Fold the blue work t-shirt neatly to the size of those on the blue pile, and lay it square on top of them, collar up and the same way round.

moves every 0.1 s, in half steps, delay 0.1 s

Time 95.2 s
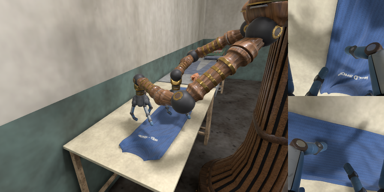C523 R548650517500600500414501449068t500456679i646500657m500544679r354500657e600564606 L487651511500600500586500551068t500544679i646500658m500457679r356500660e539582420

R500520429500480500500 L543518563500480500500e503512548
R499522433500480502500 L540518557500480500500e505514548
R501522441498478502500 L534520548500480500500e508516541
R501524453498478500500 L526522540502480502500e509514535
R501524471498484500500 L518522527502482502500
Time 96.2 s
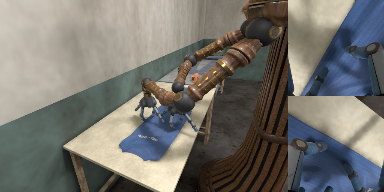C523 R547665498500600500431500428068t500456679i646500657m500544679r354500657e592570588 L497665527500600500570500572068t500544679i646500658m500457679r356500660e544589434

R500518500 L504520499
R502514502 L502516502
R504510501 L502510502
R502506502 L502504502
hold
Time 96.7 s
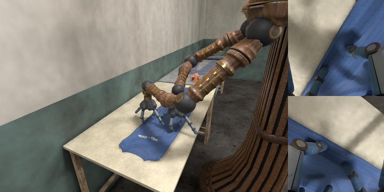C523 R547669497500600500431499428067t500456679i646500657m500543678r354500657e592570587 L497669527500600500570500572067t500544679i646500658m500457679r356500660e545590435

hold
Rm500501501 L502502500
Lt500498500m500502500r498500498
R504504501t500505498i498500502m500494498r502500502 Lt500496499i498500501m500507498r499500499
Rt500509497i493500506m500488496r504500504 Lt500491497i495500505m500514495r502500502
Rt500511496i492500506m500485495r508500506 Lt500489496i492500506m500517494r506500505
Rt500511496i492500506m500484494r508500506 Lt500490496i492500506m500515494r508500506
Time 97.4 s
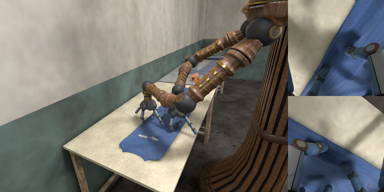C523 R547669497500600499431499428053t500463677i642500661m500535676r357500660e593571587 L497669527500600500570500572051t500537676i642500661m500466676r359500662e545591435

Rt500511496i492500506m500485494r508500506 Lt500493498i492500506m500510497r508500506
Rt500508498i492500505m500490497r508500505 Li492500505m500505499r506500504
R502498502t500504500i492500505m500496500r508500505 Lt500498501i492500505m500501501r502500501
Ri492500505m500500502r508500505 Li492500505
Rt500499502i492500505m500503503r507500504 Lt500499501i492500505m500500501r497500498
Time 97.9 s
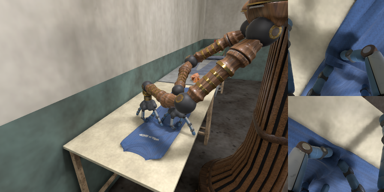C523 R547670498500600500431500428024t500475673i629500670m500520671r370500669e592571587 L497669527500600500570500572032t500529675i629500669m500477673r374500673e545591435

Rt500498502i491500505m500504503r507500504 Lt500497500i492500505m500503500
Rt500498502i491500504m500504503r507500504 Li491500504r496500497
Rt500499502i495500503 Lt500495498i493500503m500506498
Ri498500501m500502502r504500503 Lt500495499m500506498
Rt500502500i502500499m500498500r501500501 Lt500494498m500508497
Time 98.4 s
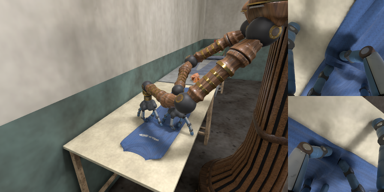C523 R547670498500600500431500428030t500474676i618500676m500524675r380500674e592571587 L497669527500600500570500572024t500524674i617500676m500481673r376500674e545590435

Rt500506498m500492497 Lt500494498i499500501m500508497
Rt500509496i501500500m500488494r501500500 Lt500493497m500509496
Rt500511495i499500501m500486493r502500501
Rt500510495i497500501m500487493r502500501 Lt500495498m500506497
R502500502t500507497i497500501m500490495r502500501 Lt500495499m500505498
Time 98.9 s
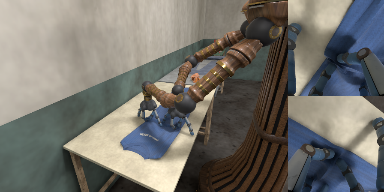C523 R547670498500600500431500428006t500485672i619500676m500511669r381500676e592571587 L497669527500600500570500572008t500517672i616500677m500490669r377500675e545590435

Rt500506498i498500501m500492497r502500501 L502500502t500492497m500509496
Rr502500501 Lt500491497m500510496
Rt500505499i499500501m500494499 Lt500493498i499500500m500507498
Rt500505500i499500500m500497501 Lt500496500m500503501
Rt500502500i508500496m500502503r492500496 Lt500498500m500500502
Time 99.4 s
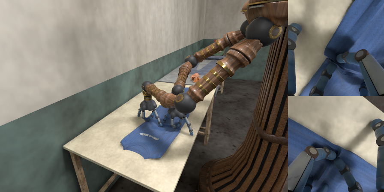C523 R547670498500600500431500428000t500487673i616500677m500506669r383500677e592571587 L497669527500600500570500572005t500515675i615500677m500491671r377500675e545590435

Rt500496502i519500489m500510507r483500490 Lt500500501m500498503
Rt500493503i520500488m500515508r473500482 Lt500501501i502500499m500497502r493500496
Rt500493504i516500489m500513507r481500487 Lt500502501i506500497m500496502r491500494
Rt500494503i513500490m500511505r487500490 Lt500502502i510500495m500496503r489500493
Ri510500493m500508504 Lt500503502i512500494m500496503r490500493
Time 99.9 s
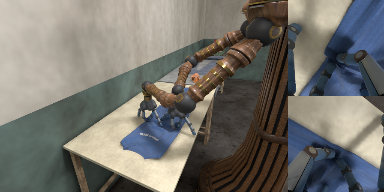C523 R547669498500600500431500428014t500483677i638500664m500516676r358500661e592571587 L497669527500600500570500572010t500516676i619500675m500487675r373500672e545590435

Rt500495503m500507504 Lt500500501m500501500
Rt500500501i501500499m500501501r500500501 Li503500498
Rt500505499i497500503m500495498r505500505 Lt500501501i502500499m500500501
Rt500508496i493500506m500491495r507500506 Li503500498m500498501r496500497
Rt500511494i492500506m500484491r509500507 Lt500499500i504500498m500503499r496500496
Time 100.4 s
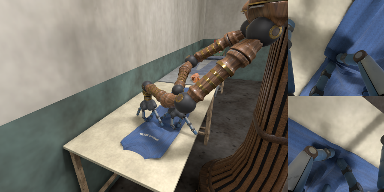C523 R547669498500600500431500428011t500484677i643500661m500515676r357500660e592571587 L497669527500600500570500572010t500516677i629500670m500486676r366500668e545590435

Rt500509495i491500507r508500506 Lt500496498i497500502m500507496r499500499
Rt500508495i492500506m500488492r508500506 Lt500493496i494500503m500511494r501500501
Rt500515490i492500505m500479485r508500505 Lt500486492m501520487
Rt500516490m500478484r508500505 Lt500481488i494500503m501527480r500500499
Ri495500503r508500505 Lt500481488i494500503m500527480r502500501
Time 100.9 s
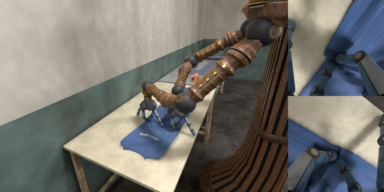C523 R547670498500600500431500428000t500490674i629500671m500508672r370500670e592571587 L497669527500600500570500572003t500513675i625500672m500490675r367500668e545590435

Rt500516489i493500504m500478483r508500505 Li494500503r504500503
Rm500477483 Li495500503r508500505
R502500500 Li496500502r506500504
Ri497500501 Lr502500501
Ri497500501 Li498500501r502500501
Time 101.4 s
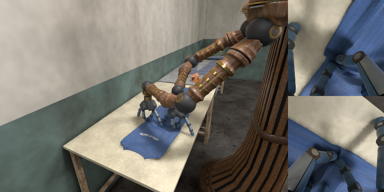C523 R547670498500600500431500428000t500490674i621500675m500508673r379500675e592571587 L497669527500600500570500572002t500512675i617500676m499490674r374500673e545590435

Ri497500501
R504498501i496500502 Lr503500501
R504494501 L502496500r503500501
R502488502 L502490500r503500501
R502480502 L502480500r505500502e490490500
R502472500 L504470499r505500502e487488498
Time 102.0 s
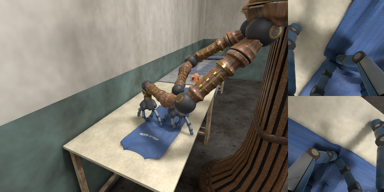C523 R547668498500600500431500428000t500490674i616500677m500508673r379500675e592570588 L497667527500600500569500572002t500512675i616500677m499490674r380500675e544590434

R502466500 L504466501r505500502e490488500
R502464502 L502464502
R502464502 L502464500
R502464500 L502464500
R502464500 L502464502
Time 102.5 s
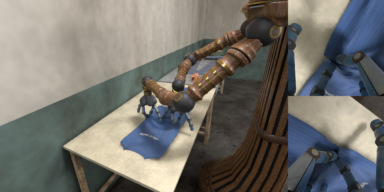C523 R547658498500600500431500428000t500490674i616500677m500508673r379500675e591566590 L497658527499600500570500572002t500512675i616500677m499490674r385500677e543588433

R502466500e491480504 L502464502
R502468502 L502466502
R502470502 L502470500
R502478502 L504478501e488488502
R502486500 L502486502
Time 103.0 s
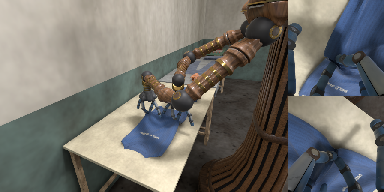C523 R547650498500600500431500428000t500490674i616500677m500508673r379500675e589562592 L497650527500600500570500572002t500512675i616500677m499490674r385500677e540585432

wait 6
L502498500
hold
hold
hold
R504494501 L502494502
R504486501 L502486502
